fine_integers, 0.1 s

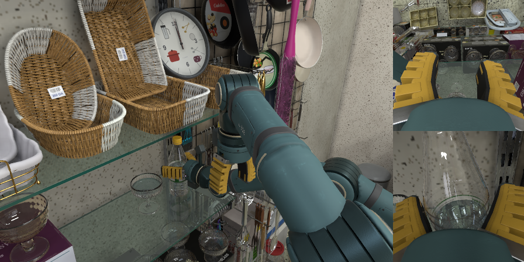R 905 -71 113, 99 11 0, 11 -99 0, 78. L 544 77 285, 0 0 -100, 19 98 0, 50. Camera 217 520 661, 63 -65 -43, -72 -70 -1
90476,-7105,11326,-21615,-1277,-21661,7832,54424,7677,28519,-3045,-31268,7,4995

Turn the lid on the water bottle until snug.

90477,-7108,11343,-21639,-1299,-21653,7821,54428,7658,28534,-3045,-31268,7,4860
